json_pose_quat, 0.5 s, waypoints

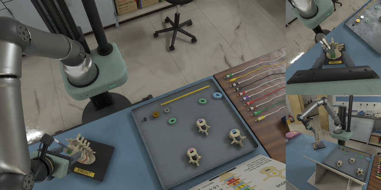R 468 -100 223, -42 32 -85, 62 79 -1, 58. Base. Camera 732 114 904, -47 12 -87, 37 92 -7
{"arm": {"position": [0.468, -0.100, 0.223], "rotation": [0.263, -0.315, -0.908, -0.088], "gripper": 0.058}, "base": [0.000, 0.000, 0.000]}

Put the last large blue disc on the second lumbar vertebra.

{"arm": {"position": [0.516, -0.102, 0.227], "rotation": [0.254, -0.331, -0.904, -0.093]}}
